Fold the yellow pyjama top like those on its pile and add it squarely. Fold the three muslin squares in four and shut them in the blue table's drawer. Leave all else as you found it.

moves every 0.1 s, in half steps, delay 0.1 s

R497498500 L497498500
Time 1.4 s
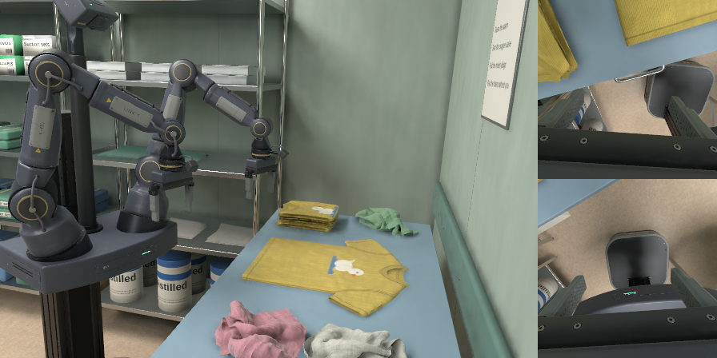C514 R437602545500600500441500419110e372505522 L497606620500600500441500419110e430508633

L498488504500498500500
L501474516499496499500
L503454527499492496500
L506436536499488496500
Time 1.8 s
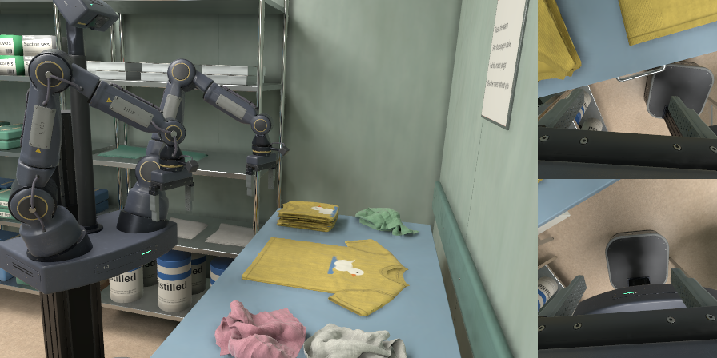C514 R437602545500600500441500419110e372505522 L497603622500600500443500418110e429508633

L508428541499488496500
L508426544500488497500
L507428543500486497500
L508426544499486496500
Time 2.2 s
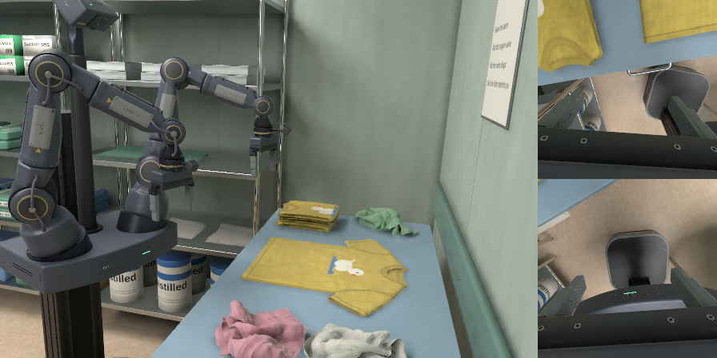C514 R437602545500600500441500419110e372505522 L500585633504600499452501412110e422507634

L510428543499488496500
L508426541499488496500
L508426541499486496500
L508428544499486496500
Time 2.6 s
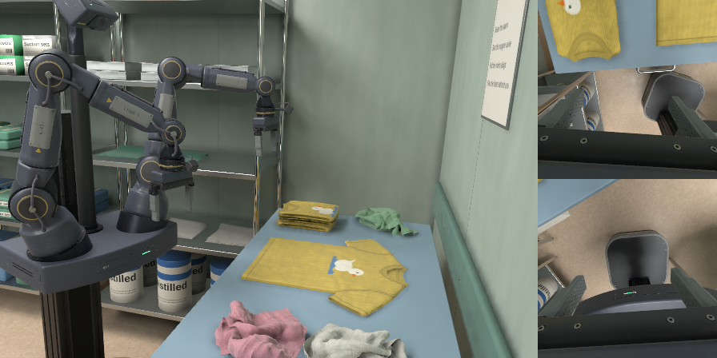C514 R437602545500600500441500419110e372505522 L502572641507600498460501408110e420506634

L508428544499488496500
L508428544499488496500
L510424543499486496500
L508426541500486497500
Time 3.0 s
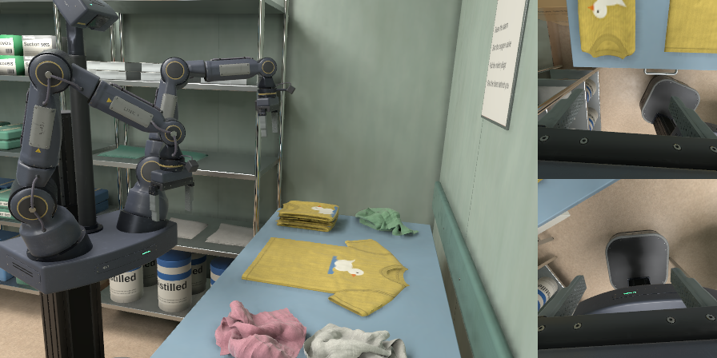C514 R437602545500600500441500419110e372505522 L504556651510599498469501405110e422506634

L507428543500488497500
L508426544499488496500
L507438537499488496500
L506454527500492497500
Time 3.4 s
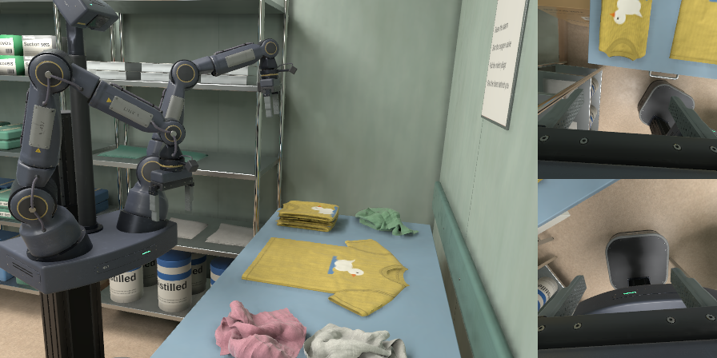C514 R437602545500600500441500419110e372505522 L506540660513599498479501402110e429508633

L502470517500494497500
hold
hold
hold
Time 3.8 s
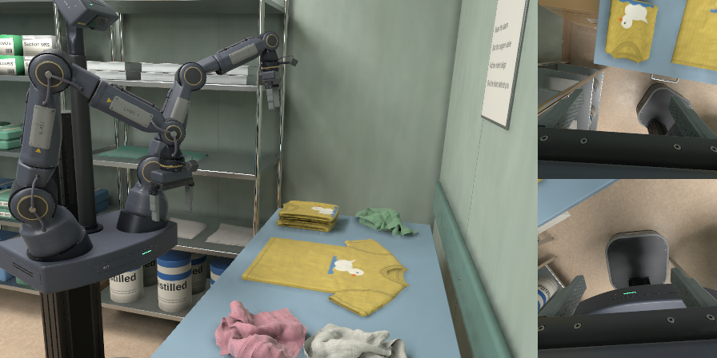C514 R437602545500600500441500419110e372505522 L507535664514599498483501402110e434510634

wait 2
L494496500
hold
L494496500
hold
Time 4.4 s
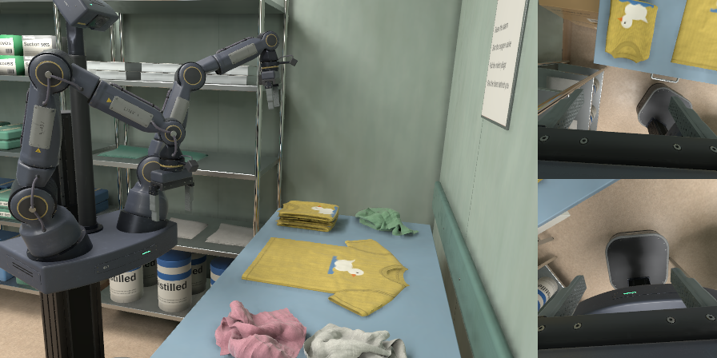C514 R437602545500600500441500419110e372505522 L507535664514599499482501402110e434509634

hold
B501501501
B507504510
B519509526
B530515543
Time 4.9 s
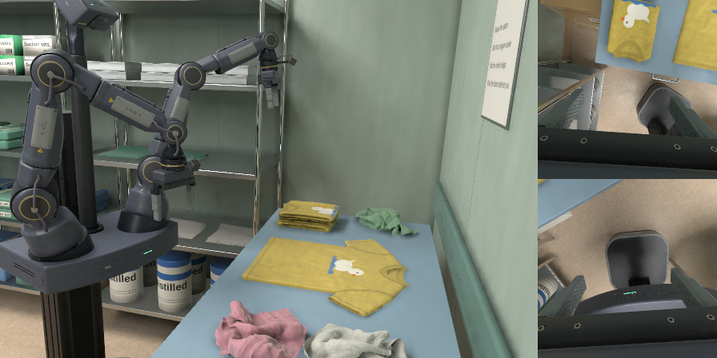C514 R440601546500600500443500418110e374505522 L506534666515599499485501401110e435509634

B539521556
B544525563
B546526566
R497500500 B545525565
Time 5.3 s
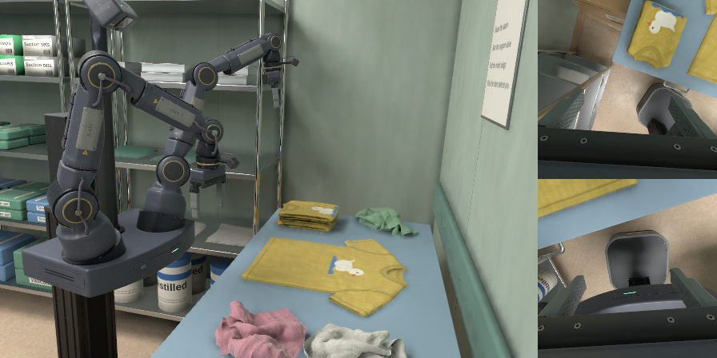C514 R464602557500600500458500409110e400505522 L510535687514599501502501400110e443509642

B539521556
B532517546
B520511529
B509505513
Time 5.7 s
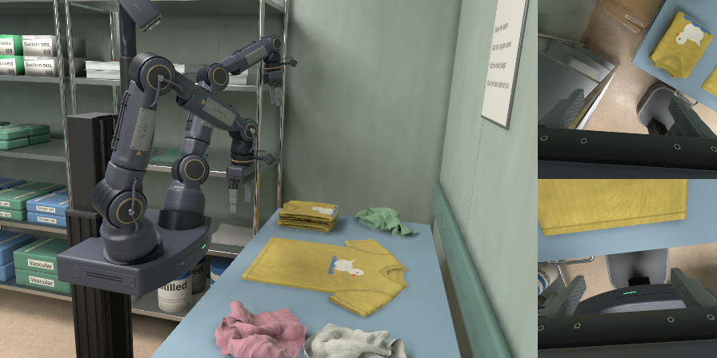C514 R485602571499600500473500404110e429505526 L509535706514599503517501402110e450509652

hold
hold
hold
hold
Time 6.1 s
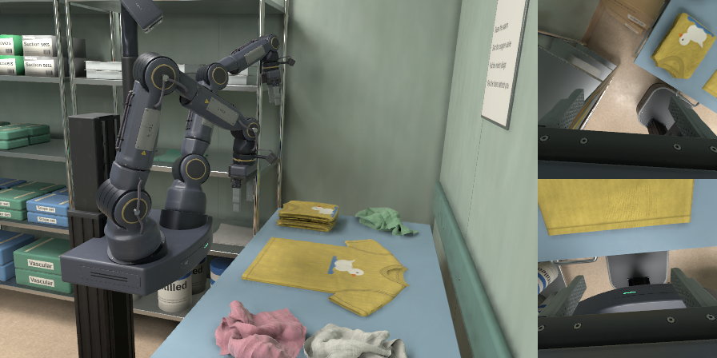C514 R485602572500600500474500404110e433505527 L508535707514599504519501402110e451509653

hold
hold
hold
R513500482499502499500 L494506479500502500500
R531502463499504499494 L490514454500504500494
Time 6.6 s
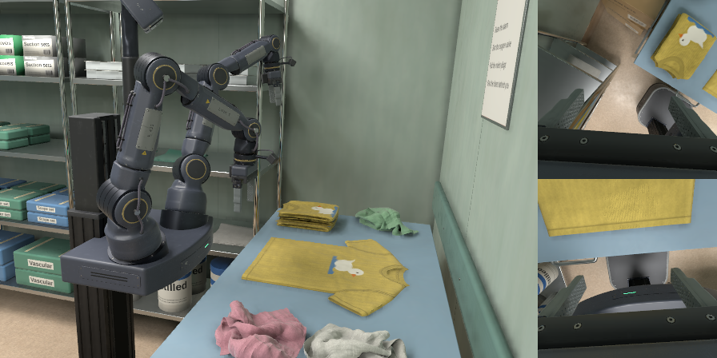C514 R486602572500600500474500404110e433505527 L509535707514599504519501402110e451509654

R548504442500508497500 L487522427500504500500
R559506429499510496489 L485528410500506503490
R565506426499510496500 L484532403500506503500
R565508426496510496496 L484534403500506503486
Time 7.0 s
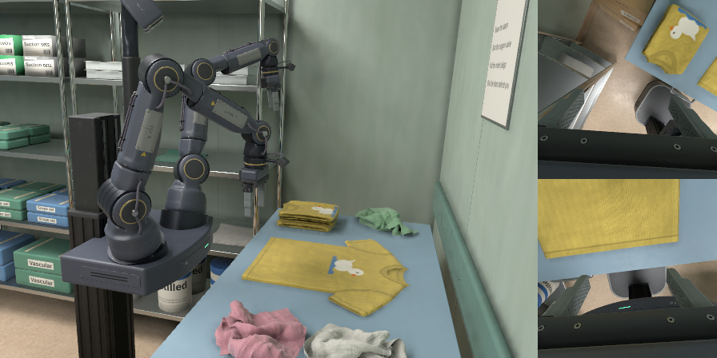C514 R496603561502600499469500405099e437506525 L507540694513599503515501401110e438506649

R562508429496510496500 L484536406499506501500
R561510430497510494496 L485538405499508501496
R559510434499510496500 L484538406499508501500
R559510434499510496495 L484538406497506503496
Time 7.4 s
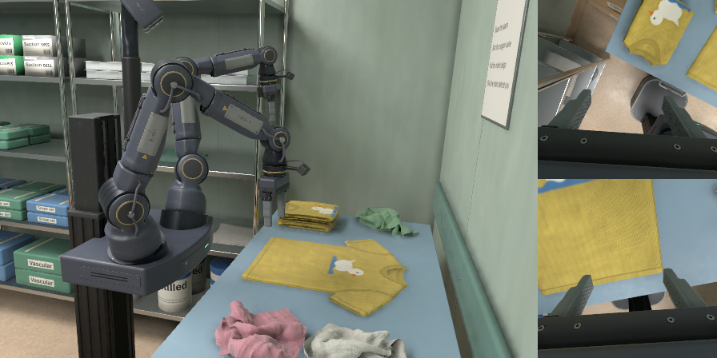C514 R510605546504600497462499408091e443509523 L505548673512599503510502401092e425506646

R556510437497510494500 L485540407498506504500
R553510440496510496496 L485542407500508503497
R550512443496510496500 L487542409499508501500
R549512444497510494496 L485542410499506501496
